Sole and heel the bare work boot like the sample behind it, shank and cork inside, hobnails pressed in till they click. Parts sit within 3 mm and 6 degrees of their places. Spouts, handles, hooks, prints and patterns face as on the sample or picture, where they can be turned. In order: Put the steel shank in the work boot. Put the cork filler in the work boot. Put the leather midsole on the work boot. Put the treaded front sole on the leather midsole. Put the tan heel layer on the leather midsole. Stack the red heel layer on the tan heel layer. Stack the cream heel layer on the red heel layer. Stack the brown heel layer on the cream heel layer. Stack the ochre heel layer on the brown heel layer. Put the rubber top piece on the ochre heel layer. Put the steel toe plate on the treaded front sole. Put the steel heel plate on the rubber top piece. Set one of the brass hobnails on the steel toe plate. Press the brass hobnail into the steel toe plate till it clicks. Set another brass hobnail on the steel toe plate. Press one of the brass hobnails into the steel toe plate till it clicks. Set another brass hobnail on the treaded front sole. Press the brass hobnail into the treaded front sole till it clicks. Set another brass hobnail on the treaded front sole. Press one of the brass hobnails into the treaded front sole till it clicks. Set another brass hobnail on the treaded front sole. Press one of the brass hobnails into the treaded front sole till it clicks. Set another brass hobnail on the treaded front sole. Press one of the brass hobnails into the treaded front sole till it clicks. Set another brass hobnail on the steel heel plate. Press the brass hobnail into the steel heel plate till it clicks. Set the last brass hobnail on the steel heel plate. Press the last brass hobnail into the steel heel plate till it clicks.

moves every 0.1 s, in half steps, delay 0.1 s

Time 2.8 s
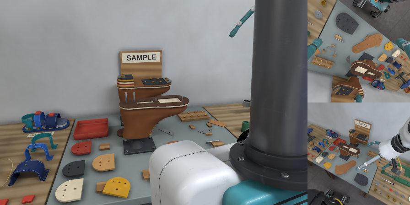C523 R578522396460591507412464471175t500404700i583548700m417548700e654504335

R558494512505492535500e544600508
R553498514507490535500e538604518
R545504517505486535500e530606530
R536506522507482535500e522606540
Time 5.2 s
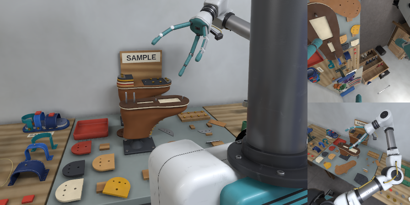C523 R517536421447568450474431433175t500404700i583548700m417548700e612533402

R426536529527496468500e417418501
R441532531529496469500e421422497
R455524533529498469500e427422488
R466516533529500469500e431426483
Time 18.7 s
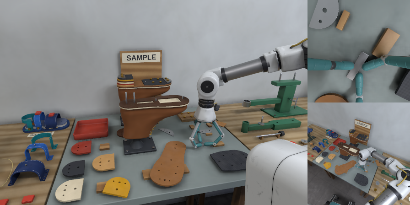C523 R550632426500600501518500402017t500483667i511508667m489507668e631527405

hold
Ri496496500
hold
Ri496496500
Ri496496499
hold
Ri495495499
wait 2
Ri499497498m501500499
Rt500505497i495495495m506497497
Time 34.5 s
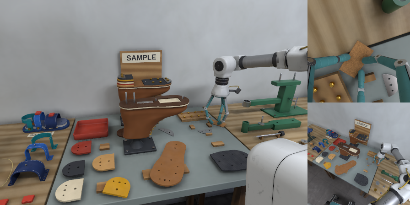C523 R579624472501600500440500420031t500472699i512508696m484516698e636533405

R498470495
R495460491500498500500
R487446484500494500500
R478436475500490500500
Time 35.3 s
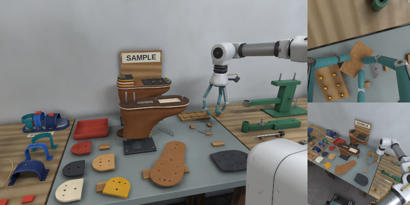C523 R572606466500600500448500415031t500472699i512508696m483517698e636526403

R418394448500466500500e463454495
R415396444500464500500
R414398446498466499500
R413400445498464499500
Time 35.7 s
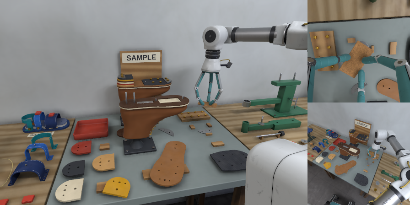C523 R559589457500600501466501406031t500472699i512508696m483517698e631517402

R411402444500464500500
R409406439500464500500
R404418435500462500500
R397432430500462500500e429468493
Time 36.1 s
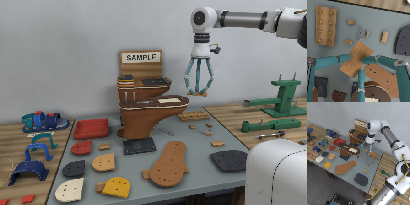C523 R544573448500600500486501401031t500472699i512508696m483517698e621510401

R391452425500460500500e427472493
R392470421500460500500
R399492426499462502500
R412512436499466502500
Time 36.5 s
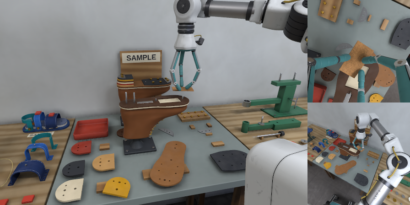C523 R526565436501600501510501400031t500472699i512508696m483517698e608504399

R435524453497474501500
R455522468500482500500
R476514481500490500500
hold
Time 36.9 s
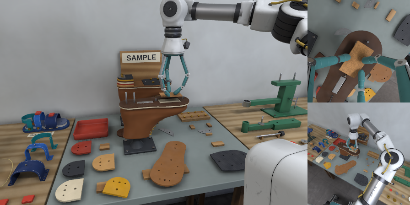C523 R515569428500600500524500403031t500472699i512508696m483517698e600505400

R496502494
hold
hold
hold
hold
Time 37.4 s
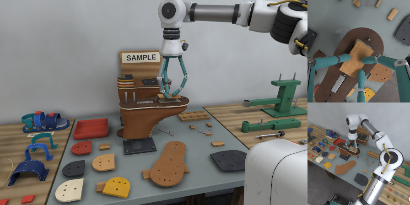C523 R514570428500600500525500403031t500472699i512508696m483517698e599505400

hold
R499498497501500498500
R498502499501500494500
R496506498
R496510498
R499512497
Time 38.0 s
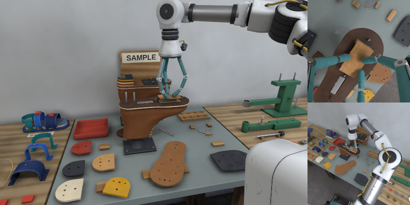C523 R514571428503600500526499403031t500472699i512508696m483517698e598505400

R501512498
R499512497
R499514497
hold
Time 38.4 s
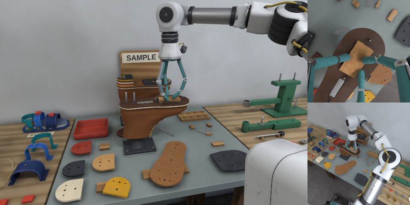C523 R514573428503600500525499403031t500472699i512508696m483517698e598506401

R500506496
R499500497
hold
hold
hold
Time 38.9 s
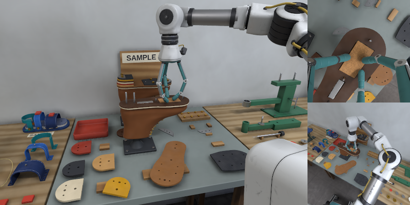C523 R514574428503600500525499403031t500472699i512508696m483517698e598507401

Rm506491498
Rt500506499i504502501m502493499
Rt500499500i511506503m494497501
Rt500495501i515508504m490500502
Rm488500501
Rt500496500m489501501
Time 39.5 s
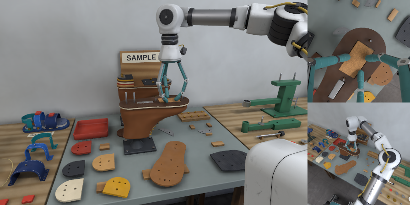C523 R515574428503600500525499403041t500471699i523513699m480516699e598507401

Rt500498500m492501501
Rm494500501
hold
Rt500501500m495501501
Rm496501501
hold
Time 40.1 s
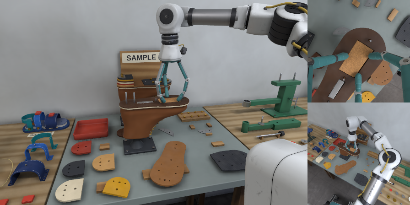C523 R515574428503600500525499403052t500468699i528516700m471516699e598507401

hold
R500488496m497501501
R499476491502502501500t500498500i502501499m496502501
R503468477502508501500i502501500
R508466456500518500500t500497500i503502500m500501500
R514474426500532500500t500493500i507504500m497503499
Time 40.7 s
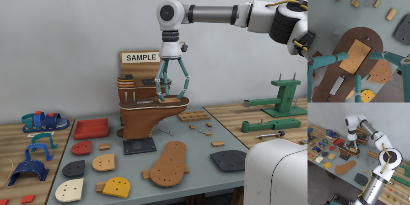C523 R515571426502600501523500403057t500466699i529517700m467517700e598506400

R519484399498544499500t500497500i503502500m500501499e536468481
R523504381498554499500t500494500i505503500m496503500e544468479
R524524378496560500500t500497500i502501500m498502500e540474482
R520554391496562500500t500492500i507504500m493504500
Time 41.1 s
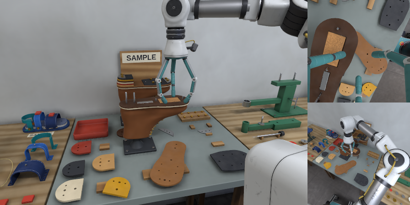C523 R518569410502600500498500400069t500459699i535520700m465520700e604500397

R514578410494560499500t500498500i502501500m498501500
R507606438494554498500t500494500i506503500m495503500
R499624461494550498500t500498500i503502500m498502500
R495634481496546498500t500493500i507504500m493504500
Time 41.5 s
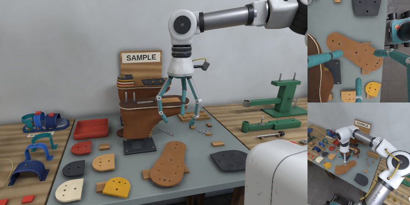C523 R521583396502600496465497406081t500452700i541523700m460523699e608499396

R493636491496542498500t500498500i502501500m497501500
R493624497498538499500t500494500i505503500m494503500
R494610499498532499500t500490500i509505500m491505500e477542523
R494584499500524500500t500485500i513508500m487508500e480530516
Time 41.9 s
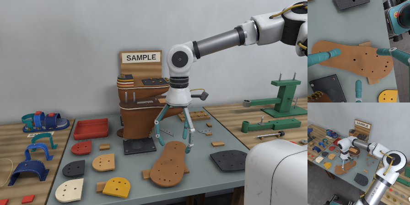C523 R520605394502600494443496418094t500446700i546527700m453527700e604506401

R496560498500516500500t500484500i514508500m486509500
R496532498t500484500i514508500m486509500
R498514499t500487500i512507500m488507500
hold
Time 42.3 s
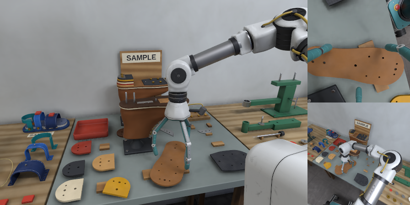C523 R519616395502600493436496424138t500424700i565537700m435538700e601510403

hold
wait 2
R500512500
R500524500
R500532500
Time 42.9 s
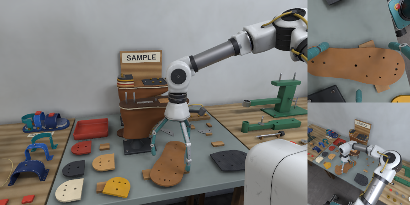C523 R519616395501600494436496424148t500420700i570540700m430541700e601511403

R499530497
R500522496
R500516496
R499508497
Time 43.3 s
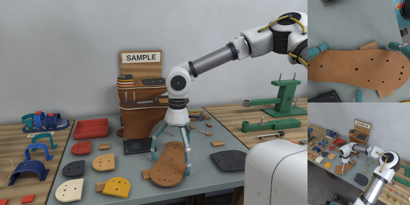C523 R519621395501600493436496424148t500420700i570540700m430541700e600513404

hold
hold
Rt500502500i499499500m502499500
Rt500508500i494496500m506496500
Rt500511500i491495500m509494500
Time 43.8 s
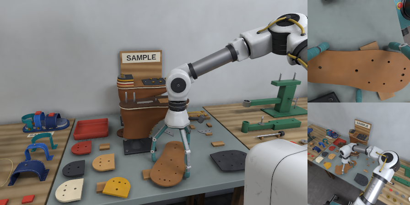C523 R519623395501600494436496424147t500420700i570540700m431540700e600514404

Rt500511500i491495500m510494500
Rt500511500i491495500m502499500
Rt500501500i499500500m502499500
Rt500502500i494498501m508495501
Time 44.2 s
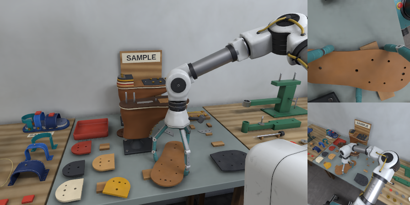C523 R519623395501600493436496424126t500433700i560534700m437536699e600514404

Rt500506500i489495501m515492501
Rt500509500i486493500m517491501
Ri486494500
Ri487496501
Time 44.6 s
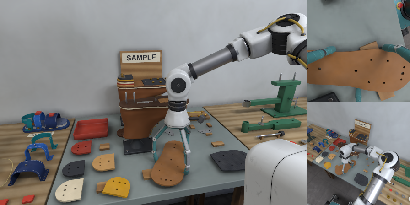C523 R519623395501600493436496424121t500437699i559531700m437535699e599514404

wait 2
R499490497
R499482497
R501470494502498501500
R503462488502494501500
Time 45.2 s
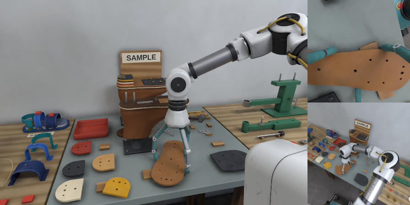C523 R519622395502600493436496424119t500438700i558529700m437535699e600513404

R508454475501480503500
R514448462499464502500
R521442446499446502500
R522438438501432503500
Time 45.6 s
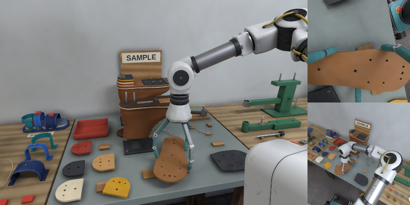C523 R520615392501600494443496418119t500439700i558529700m437534699e603510403

R522432440500424504500e531482489
R515428450500420504500e528484490
R506420470500418504500e525486491
R496414489503416503500
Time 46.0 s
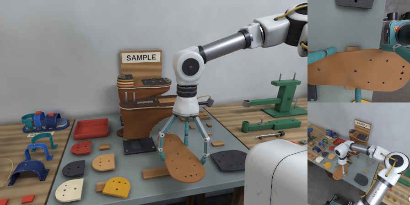C523 R524605383501600495481495402119t500439700i558529700m437534699e607507401

R486404512503416503500
R479398528503418503500
R471392546501418503500
R466390559502418501500
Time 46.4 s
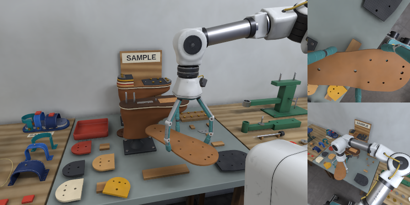C523 R523589383501600497529497404119t500439700i558529700m437534699e609505400

R461394575504422502500
R457400586504428502500e464494498
R455410600504434502500e457498499
R452422608504440502500e444498498
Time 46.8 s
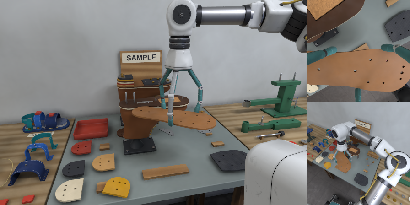C523 R517572395501600498569498427119t500439700i558529700m437534699e605504400

R450438616504444502500
R449456620502448501500
R451476614503454499500
R455494600503462499500
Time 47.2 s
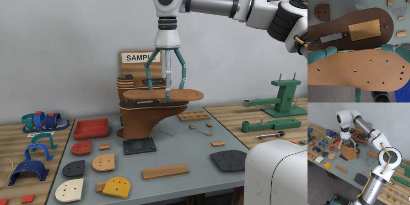C523 R509561415500600499589499454119t500439700i558529700m437534699e595505399

R464504578504472500500
R475506554504480502500
R487504531
hold
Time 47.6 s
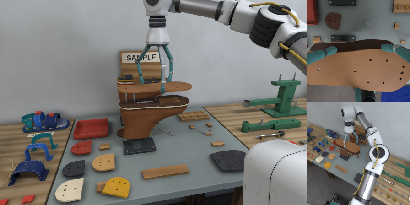C523 R502561430501600500596499472119t500439700i558529700m437534699e584508399

hold
hold
hold
R500500496
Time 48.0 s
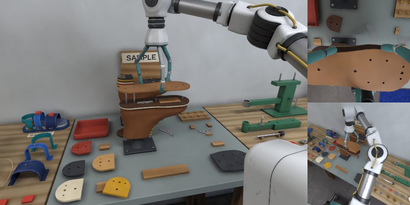C523 R502561432500600501596500474119t500439700i558529700m437534699e583509400

R500502496
R500506496
R499508497
R499512497
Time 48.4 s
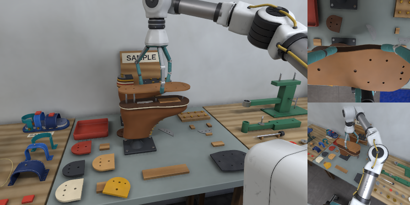C523 R502562432500600501596500474119t500439700i558529700m437534699e583509400

R499512497
R500514496
R500512496
R500512496
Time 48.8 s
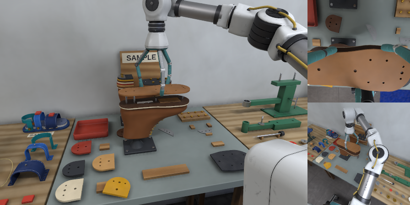C523 R502564432500600501596500474119t500439700i558529700m437534699e584510400

R499512497
R499512497
R499512497
R499512497
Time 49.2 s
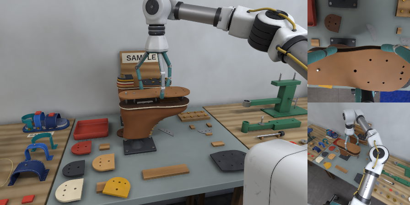C523 R502567432500600501596500474119t500439700i558529700m437534699e584511401

R499512497
R499512497
R499512497
R500512496
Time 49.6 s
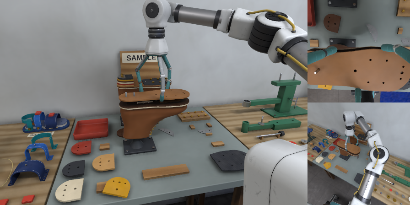C523 R502570432500600501596500474119t500439700i558529700m437534699e585512402

R500512496
R498512495
R497512497
R497512497
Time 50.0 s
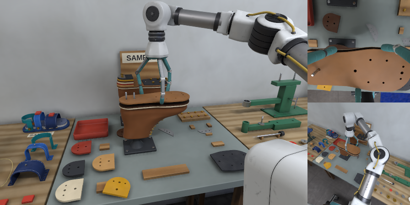C523 R502572432500600501596500473119t500439700i558529700m437534699e585513402

R499510497
R499510497
R499508497
hold
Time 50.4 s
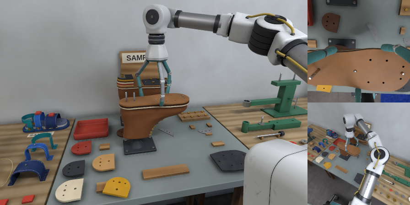C523 R502574432500600501596500473119t500439700i558529700m437534699e585515403

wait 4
R500500496
hold
hold
R499500497
hold
hold
Rt500502500i490499500m515493501
Rt500495500i497503500m508497501
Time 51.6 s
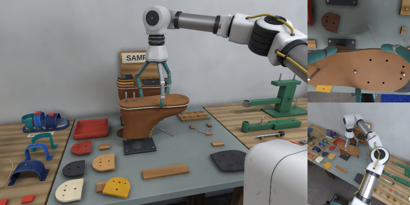C523 R502575432500600501596500473119t500439700i558529700m437534699e586515403

Rt500488501i505508500m500502501
R499500497t500486500i508509499m497504500
Ri507509499m497504500
Ri504504499
